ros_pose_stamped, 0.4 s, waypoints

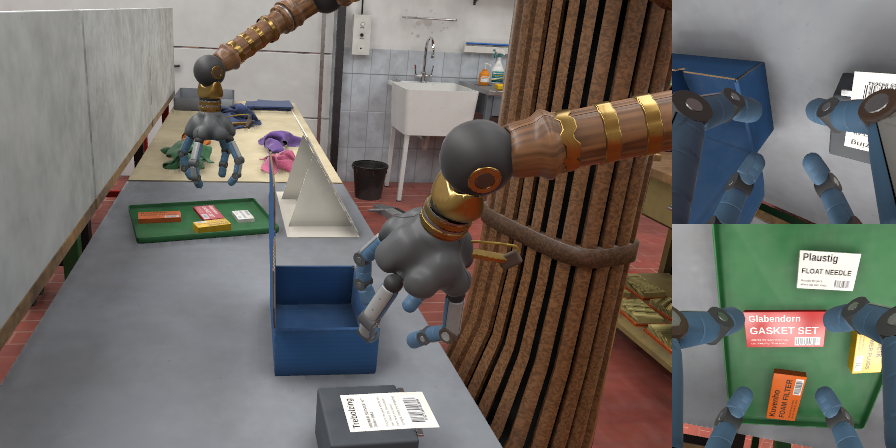R 560 -593 114, 0 1 -100, 69 73 0, 104, tips 0 -62 179, 62 0 179, 0 62 179, -62 0 179. L 544 377 167, 3 -45 -89, -43 80 -42, 64, tips 0 42 179, 42 0 179, 0 -42 178, -42 0 179. Base. Camera 952 1028 558, -41 -85 -33, -91 42 6
right_pose: {position: {x: 0.5603, y: -0.5932, z: 0.1139}, orientation: {x: -0.369, y: -0.929, z: -0.002, w: 0.001}}
right_gripper: {position: 0.1035}
right_thumb: {thumb_x: 0.0000, thumb_y: -0.0616, thumb_z: 0.1789}
right_index: {index_x: 0.0616, index_y: -0.0002, index_z: 0.1787}
right_middle: {middle_x: 0.0002, middle_y: 0.0615, middle_z: 0.1788}
right_ring: {ring_x: -0.0615, ring_y: 0.0000, ring_z: 0.1788}
left_pose: {position: {x: 0.5437, y: 0.3774, z: 0.1668}, orientation: {x: 0.218, y: -0.948, z: 0.229, w: 0.037}}
left_gripper: {position: 0.0637}
left_thumb: {thumb_x: 0.0000, thumb_y: 0.0415, thumb_z: 0.1789}
left_index: {index_x: 0.0418, index_y: 0.0003, index_z: 0.1786}
left_middle: {middle_x: 0.0001, middle_y: -0.0418, middle_z: 0.1785}
left_ring: {ring_x: -0.0418, ring_y: -0.0004, ring_z: 0.1786}
base: {forward: 0.0000, left: 0.0000, turn_left: 0.000}

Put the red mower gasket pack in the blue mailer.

right_pose: {position: {x: 0.5703, y: -0.5963, z: 0.0207}, orientation: {x: -0.366, y: -0.930, z: -0.001, w: -0.001}}
right_gripper: {position: 0.1047}
right_thumb: {thumb_x: 0.0000, thumb_y: -0.0619, thumb_z: 0.1789}
right_index: {index_x: 0.0612, index_y: -0.0002, index_z: 0.1787}
right_middle: {middle_x: 0.0002, middle_y: 0.0618, middle_z: 0.1788}
right_ring: {ring_x: -0.0618, ring_y: 0.0000, ring_z: 0.1789}
left_pose: {position: {x: 0.5439, y: 0.3772, z: 0.1668}, orientation: {x: 0.218, y: -0.948, z: 0.229, w: 0.038}}
left_gripper: {position: 0.0639}
left_thumb: {thumb_x: 0.0000, thumb_y: 0.0422, thumb_z: 0.1789}
left_index: {index_x: 0.0422, index_y: 0.0003, index_z: 0.1787}
left_middle: {middle_x: 0.0001, middle_y: -0.0422, middle_z: 0.1786}
left_ring: {ring_x: -0.0422, ring_y: -0.0004, ring_z: 0.1787}
base: {forward: 0.0001, left: -0.0001, turn_left: 0.000}
